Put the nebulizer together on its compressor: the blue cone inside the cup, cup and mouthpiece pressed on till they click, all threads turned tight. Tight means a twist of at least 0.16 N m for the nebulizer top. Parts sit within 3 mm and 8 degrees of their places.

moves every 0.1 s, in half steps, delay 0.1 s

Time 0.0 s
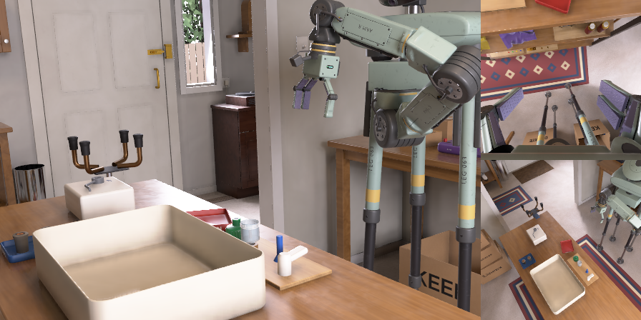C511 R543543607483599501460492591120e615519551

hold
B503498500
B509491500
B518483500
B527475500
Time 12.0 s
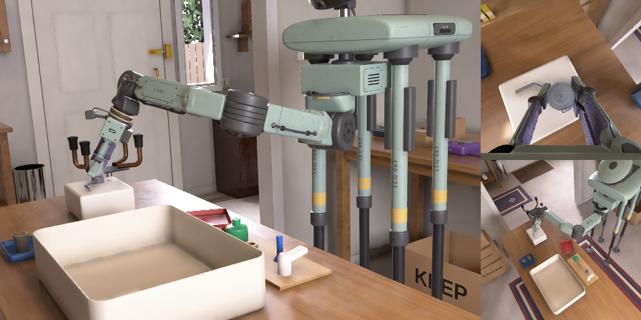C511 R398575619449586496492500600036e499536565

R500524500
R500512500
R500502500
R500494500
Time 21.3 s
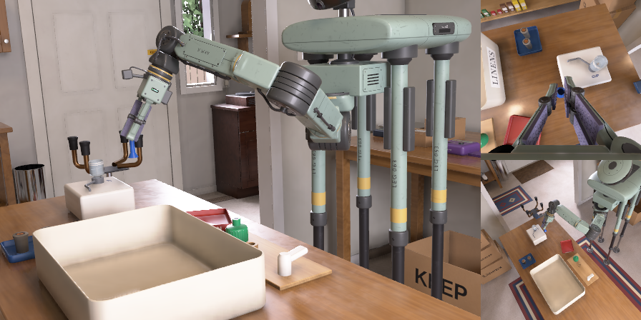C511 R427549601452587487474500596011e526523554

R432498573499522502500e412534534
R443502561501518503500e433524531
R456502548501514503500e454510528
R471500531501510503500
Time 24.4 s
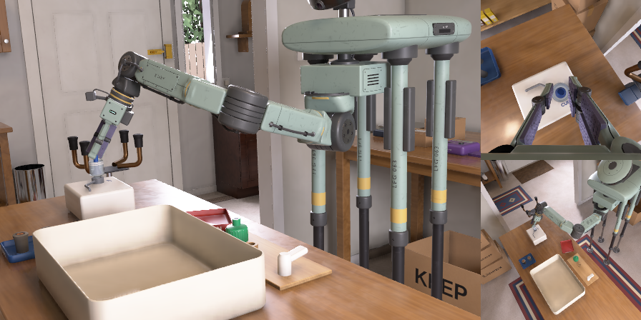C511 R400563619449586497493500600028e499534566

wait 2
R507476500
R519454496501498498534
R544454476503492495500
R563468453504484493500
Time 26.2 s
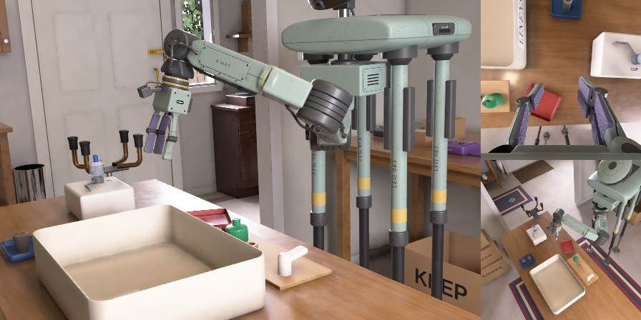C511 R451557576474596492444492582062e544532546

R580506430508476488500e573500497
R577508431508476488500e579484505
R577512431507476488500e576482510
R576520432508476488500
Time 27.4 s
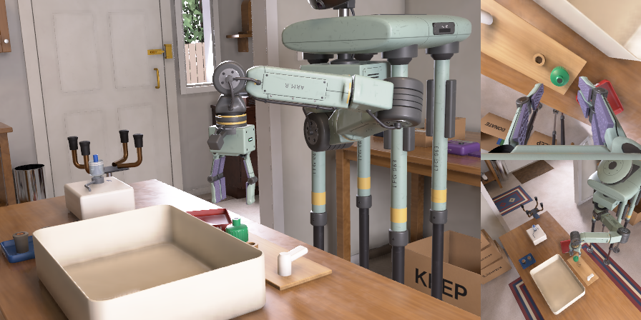C511 R492577539499600500410499544062e581533548

hold
hold
hold
R499520502
R499540502
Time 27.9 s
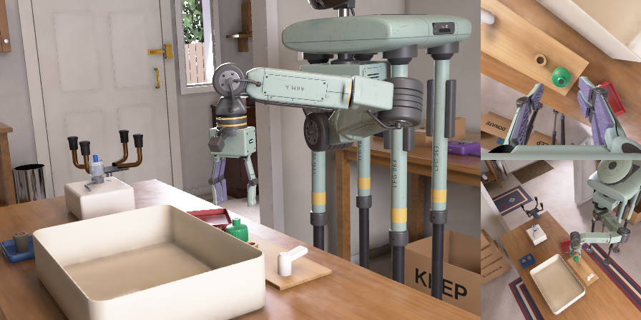C511 R492577539500600500410500544062e581533548

R500550500
R500550500
R500550500
R500550500
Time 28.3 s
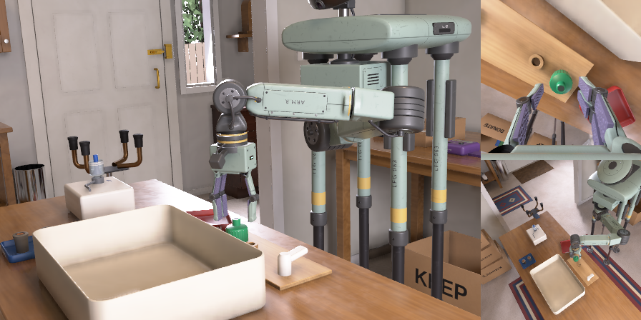C511 R492587540500600500410500544062e582537547

R500542500
R500530500
R499516502
hold
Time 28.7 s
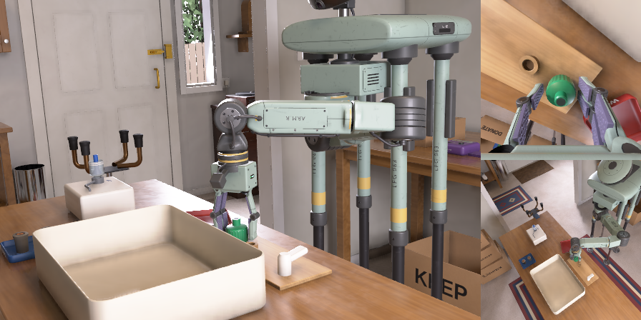C511 R492596540500600500410500544062e582541546

R500500500
hold
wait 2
R500500500500500500479
hold
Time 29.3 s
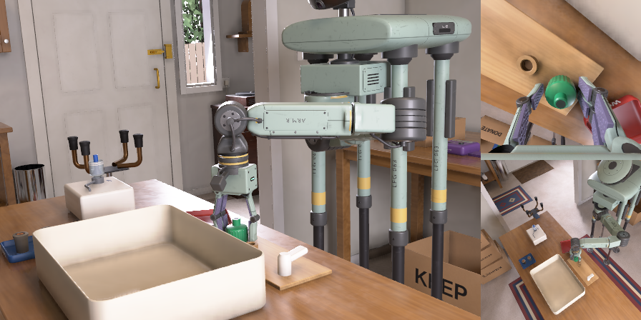C511 R492597540500600500410500544062e582542546

hold
hold
hold
hold
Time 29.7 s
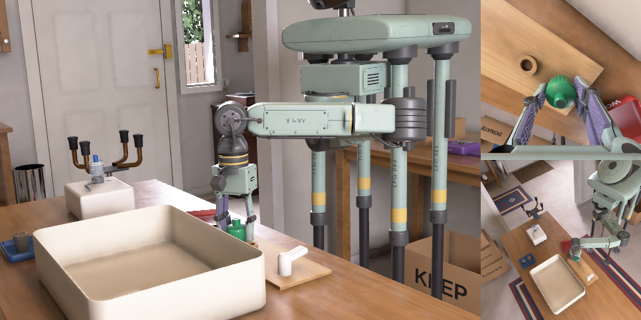C511 R492597540500600500410500544046e582542546

hold
R500498500500500500494
hold
R500500500
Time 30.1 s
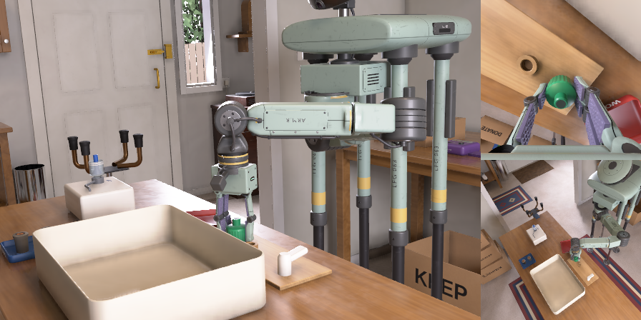C511 R492597540500600500410500544045e582541546

hold
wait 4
R500472500
R496446502
R478432519500492500500
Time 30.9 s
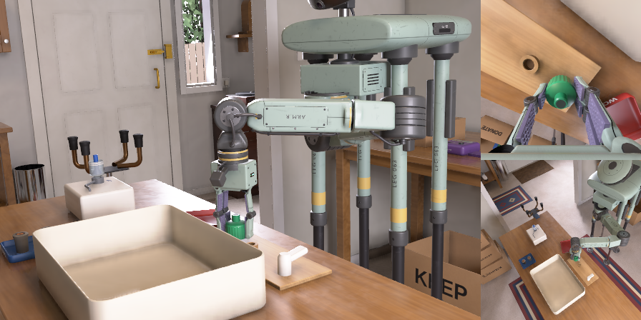C511 R492593540500600500410500544045e582540546

R458434537500484500500
R441446552501480498500
R430462562501476498500
R424468568500472500500
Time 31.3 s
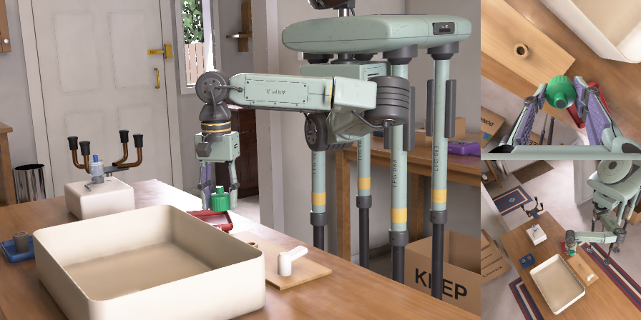C511 R480579551501600500405501530045e569529546

R424468568501472503500e423470506
R425468566501474503500e421474509
R425468566500474500500e416474513
R424468568500472500500e411494510
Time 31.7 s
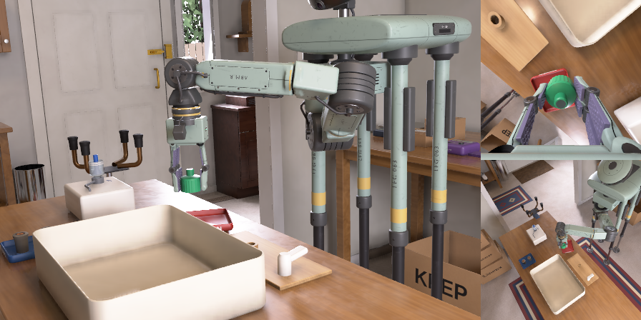C511 R465573564500600500401500512045e556524548

R426470564500474500500e413498514
R426470564502474501500e415482526
R425468566499472502500e419478534
R427470567499472502500e411498531
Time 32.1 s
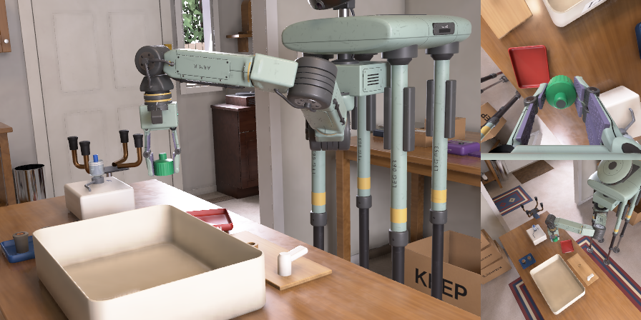C511 R448566578501600500400501491045e536521552

R425474566500474500500e411502536
R423478569502474501500e416492546
R423478569499474502500e421486557
R424482568499472502500
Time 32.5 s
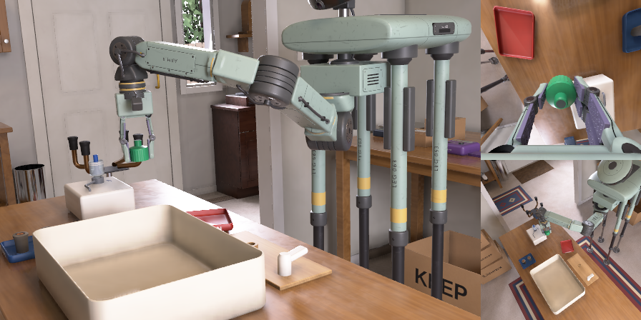C511 R431560593501600501404501471045e516519561

R422486567499472502500
R420488570501472503500
R424492568501474503500
R425496566499476502500
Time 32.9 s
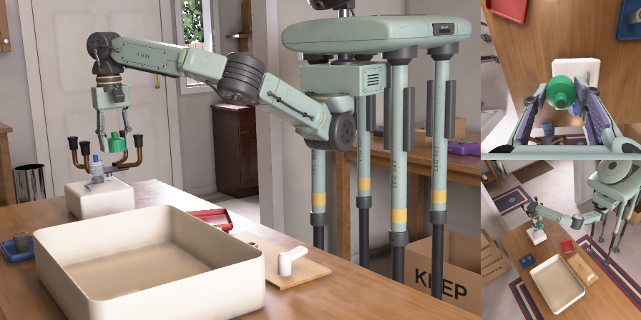C511 R412556611501600501414501449045e494517581

R432500559499478502500
R443502549499480502500
R455502538499484502500
R471502524499490502500
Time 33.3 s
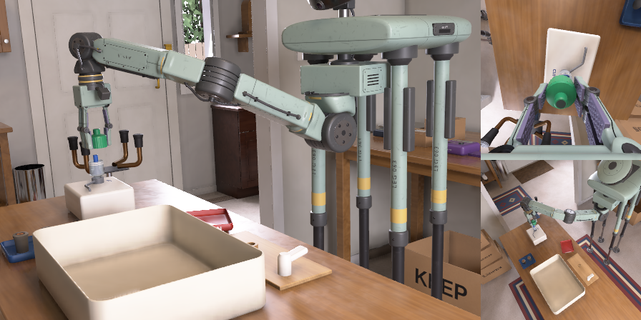C511 R401556621501600500422501438045e485519594

R483500513501494503500
R492500505
R497500501500500500500
hold
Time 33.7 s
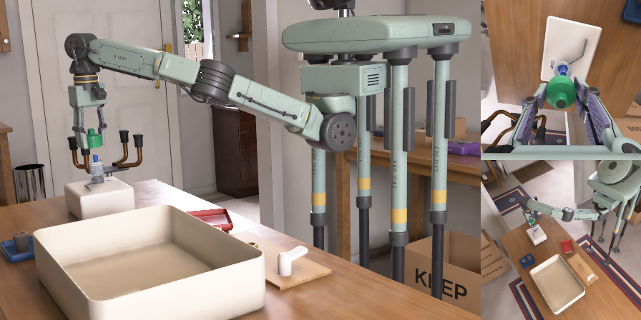C511 R397557624500600500425500434045e481520600

hold
hold
R504504493500492500500
R507506485500484500500
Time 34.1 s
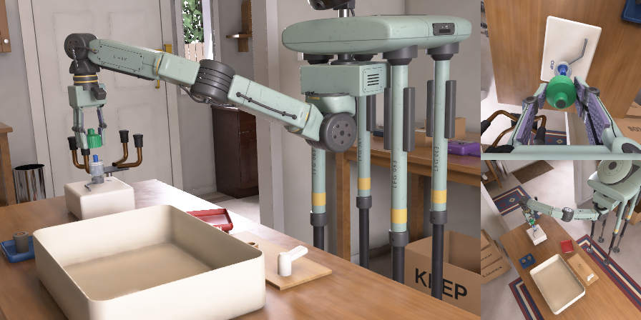C511 R397557624500600500425500434045e481521601

R509508482500478500500
R508510484500478500500
R508516488500484500500
R505522492500492500500
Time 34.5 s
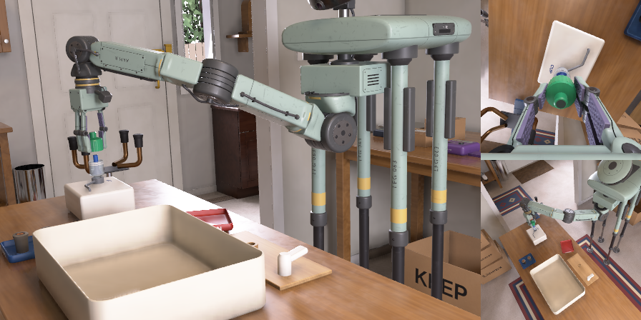C511 R399559620500600500436500423045e483520597

R502526497
R498528499
R500526500
R500522500
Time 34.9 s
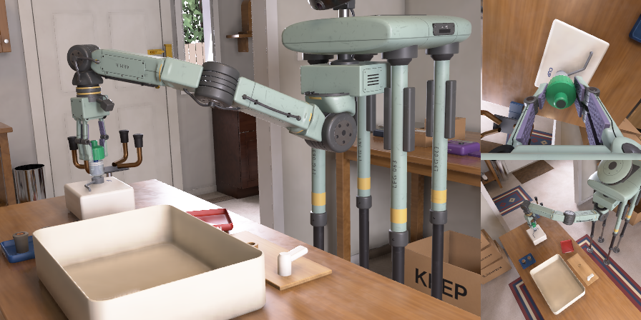C511 R399565620500600500437500422045e484522593

R500512500
R500504500
hold
hold
R500502500500528500505
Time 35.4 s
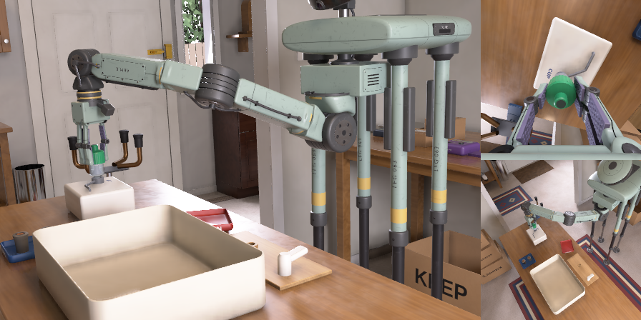C511 R399567619500600500437500422045e484523592

R500502500500560500500
R500502500500584500500
R500502500500600500500
R500502500500606500500
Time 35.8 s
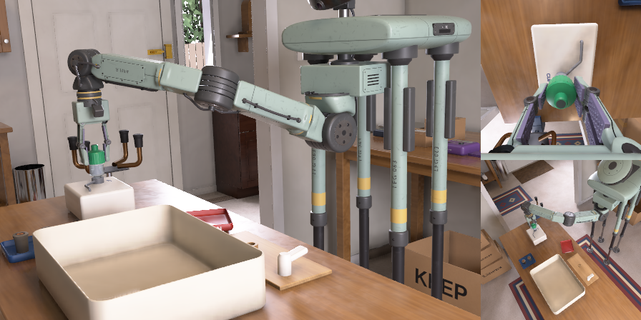C511 R400567619500600500408500461045e484524592

R500502500500608500500
R500502500500608500500
R500502500500606500500
R500502500500606500500
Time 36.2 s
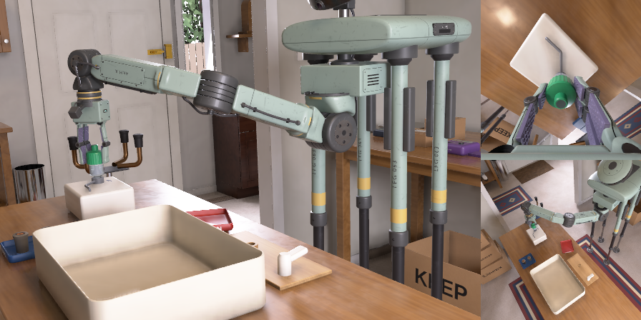C511 R400567619500600500409500541045e483526591

R500502500500606500500
R500502500500606500500
R500502500500608500500
R500502500500604500500
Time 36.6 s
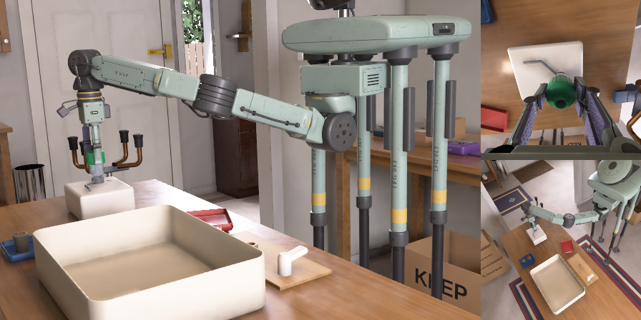C511 R400567619500600500477500597045e482529590

R500502500500604500500
R500502500500608500500
R500502500500606500500
R500502500500608500500
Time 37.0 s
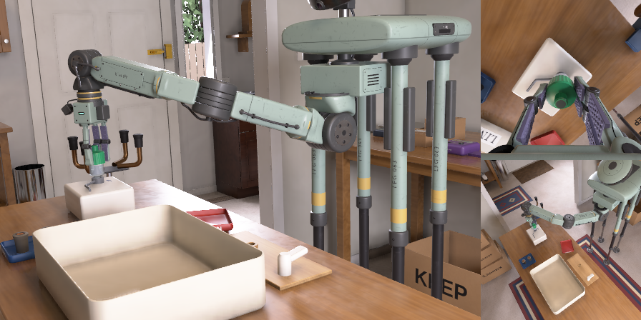C511 R400567619500600500545500589045e482530590

R500502500500606500500
R500502500500608500500
R500502500500606500500
R500502500500606500500
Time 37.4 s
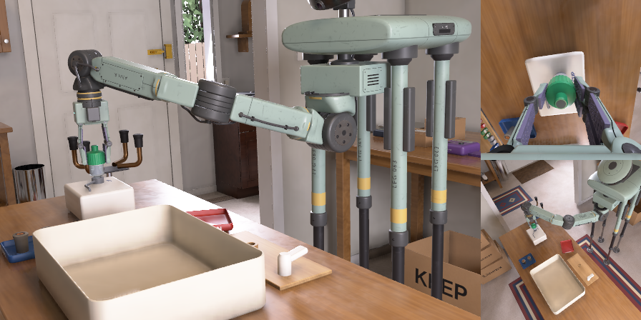C511 R399567619500600500596500529045e481531590

R500502500500608500500
R500502500500608500500
R500502500500608500500
R500502500500608500500
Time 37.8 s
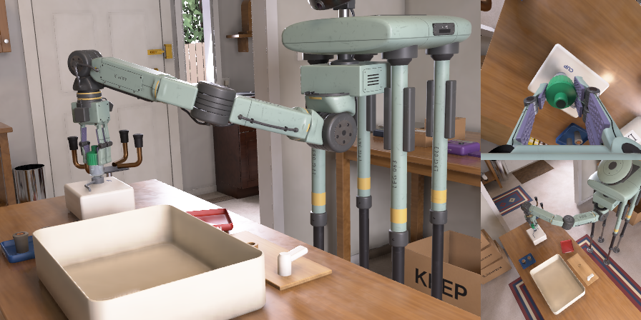C511 R399567619500600500581500442045e481533590

R500502500500608500500
R500502500500608500500
R500502500500604500500
R500502500500584500500
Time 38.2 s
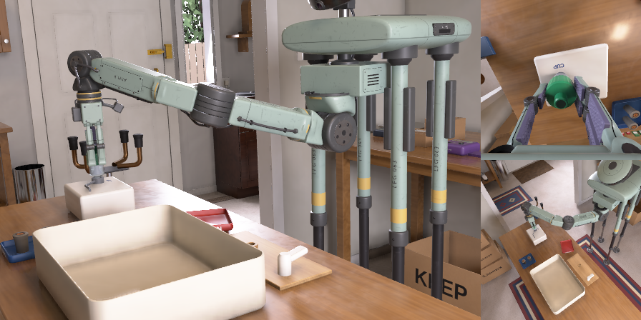C511 R399567619500600500524500403045e481533590

R500502500500558500500
R500502500500530500500
hold
hold
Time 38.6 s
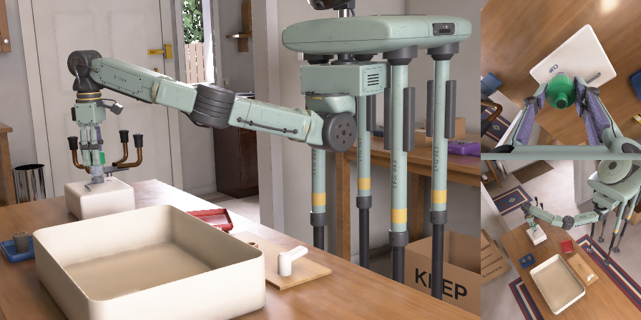C511 R399567619500600500488500401045e480534590

R500502500500500500512
hold
hold
hold
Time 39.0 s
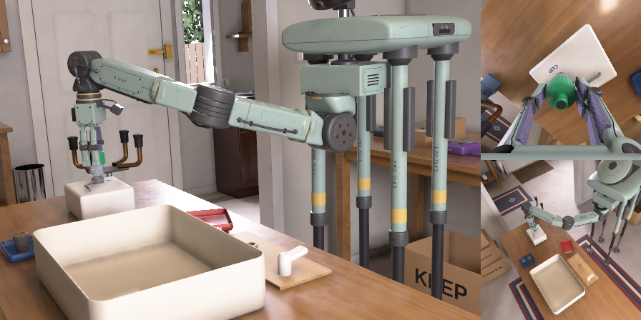C511 R399568619500600500487500401054e480534590

R499498502500494500500
R499500502500470500500
R500500500500444500500
R501500498500422500500
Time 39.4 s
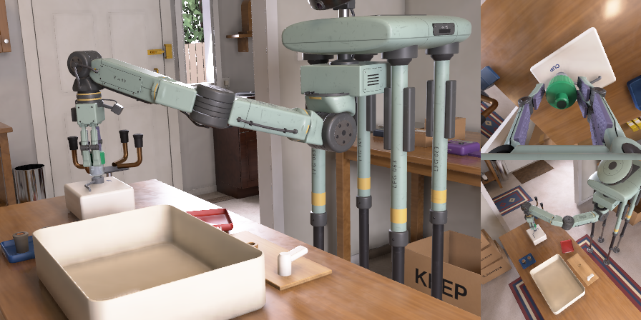C511 R399568620500600500503500400058e480534590

R500500500500406500500
R500500500500398500500
R500500500500396500500
R501500498500398500500
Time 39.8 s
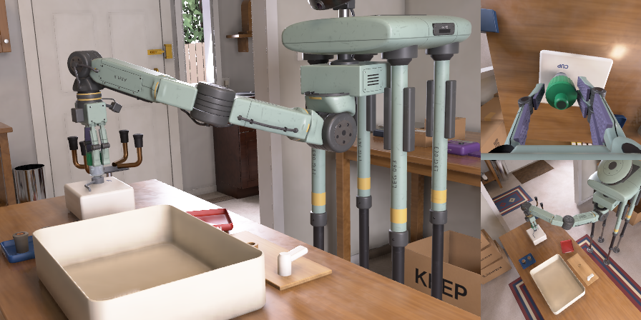C511 R399568619500600500568500427058e481533590

R500500500500396500500e501500498
R500500500500396500500
R500500500500398500500
R501500498500398500500
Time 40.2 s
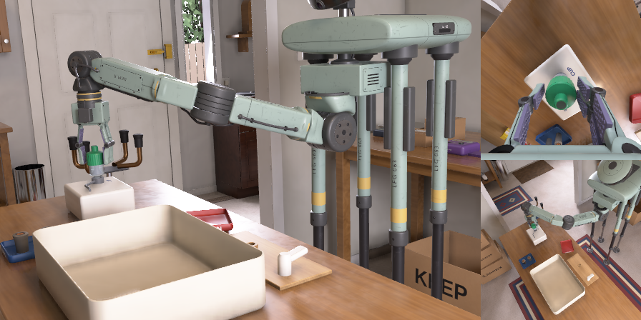C511 R399568619500600500600500496058e481532590

R500498500500396500500
R500498500500396500500
R500500500500398500500
R500500500500398500500
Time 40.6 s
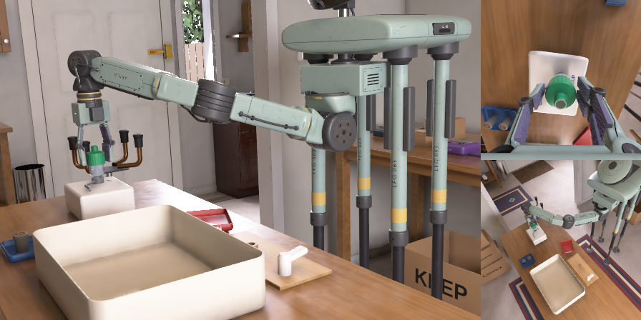C511 R400568619500600500566500575058e482530590

R500500500500398500500
R500500500500396500500
R500500500500398500500
R500500500500396500500
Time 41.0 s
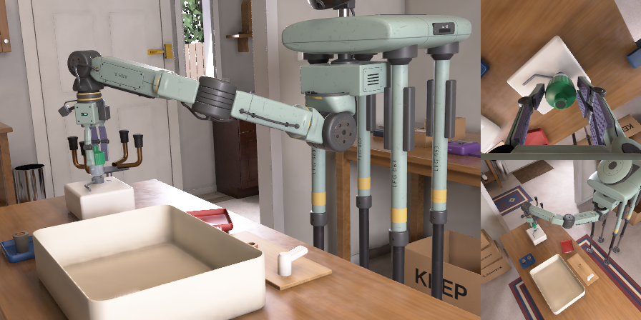C511 R400568619500600500494500600058e482529590

R500498500500398500500
R500500500500398500500
R500500500500396500500
R500500500500398500500e500498500
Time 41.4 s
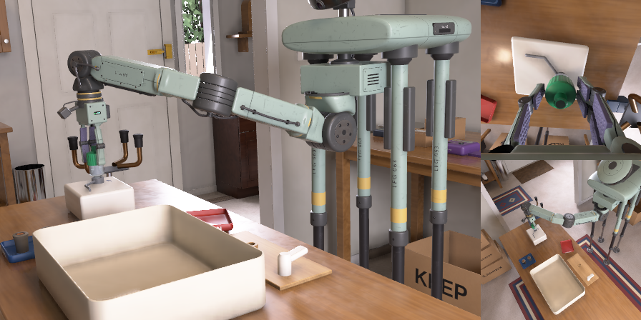C511 R399568619500600500426500567058e483527591

R500500500500396500500
R500500500500398500500
R500498500500402500500
R500498500500420500500
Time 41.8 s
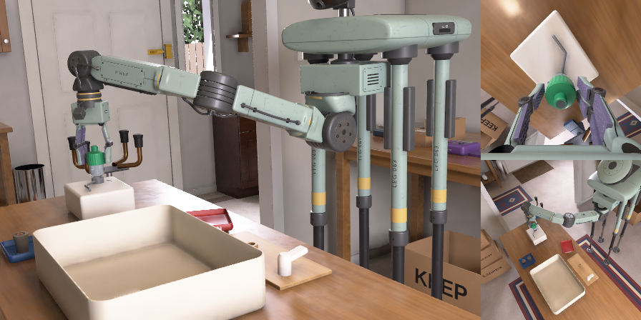C511 R399567619500600500400500505058e483526591

R500500500500446500500
R500500500500472500500
R500500500
hold
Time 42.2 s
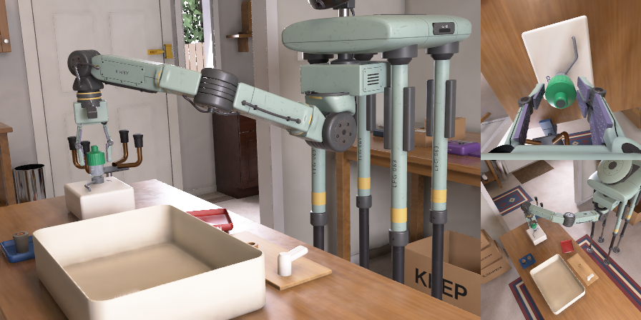C511 R399567619500600500404500471058e483525591

hold
R500500500500500500484
hold
hold
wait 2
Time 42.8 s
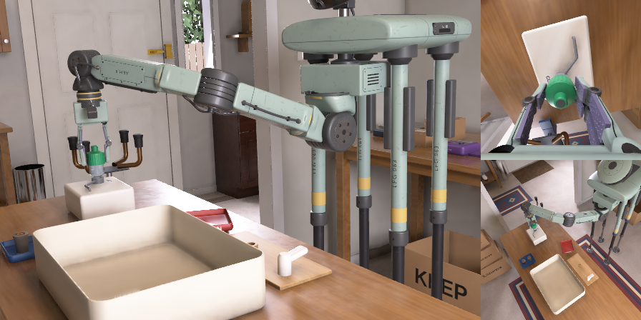C511 R400567620500600500404500471046e483525591

hold
R500500500500500500495
hold
R500500500500516500500
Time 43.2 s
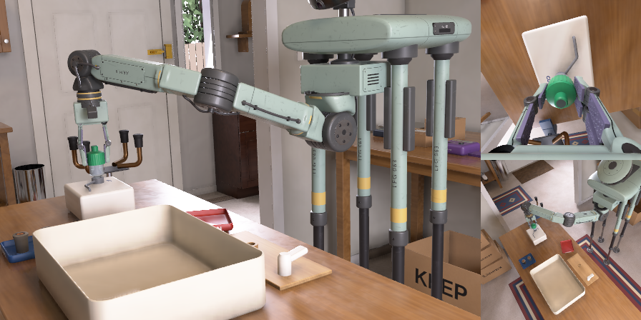C511 R400567620500600500404500471046e483525591

R500500500500544500500
R500502500500570500500
R500502500500590500500
R500502500500600500500
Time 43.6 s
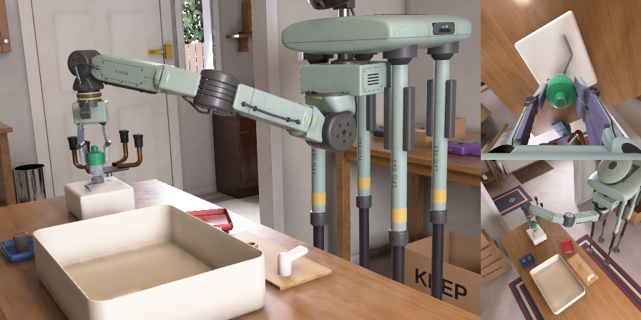C511 R400567620500600500400500510045e483526591

R500502500500606500500
R500502500500608500500
R500502500500606500500
R500502500500602500500
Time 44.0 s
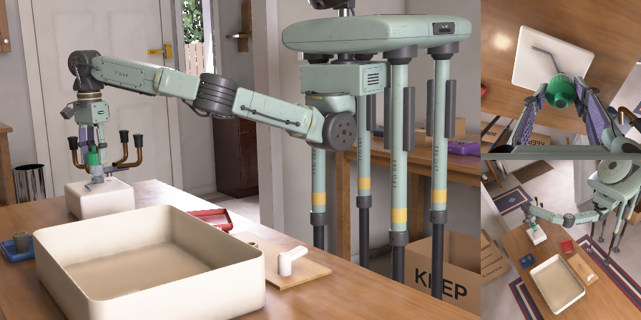C511 R400567619500600500430500572045e482528590

R500502500500606500500
R500502500500606500500
R500502500500604500500
R500502500500606500500
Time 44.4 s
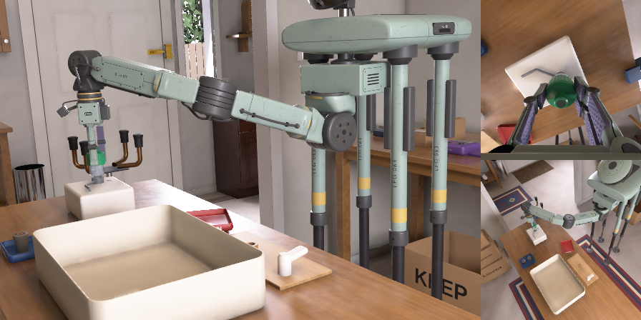C511 R400568619500600500502500600045e482529590

R500502500500606500500
R499502502500606500500
R499502502500604500500
R500502500500604500500
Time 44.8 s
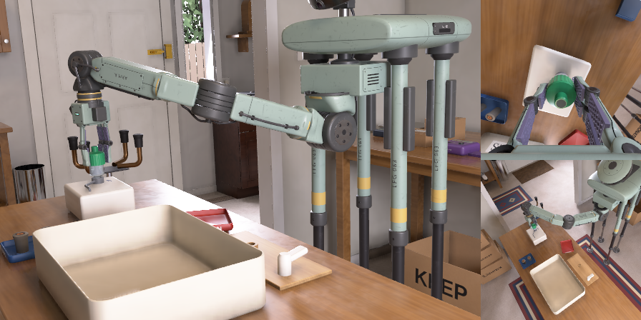C511 R400568619500600500574500568045e481531590

R500502500500606500500
R500502500500592500500
R499502502500568500500
R500502500500542500500
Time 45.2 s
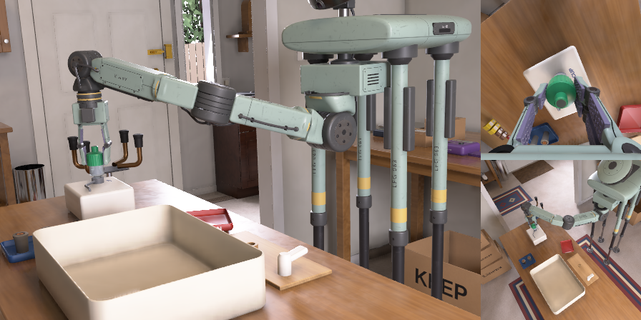C511 R399568619500600500600500499045e481532590

R500502500500518500500
R500502500500506500500
hold
hold
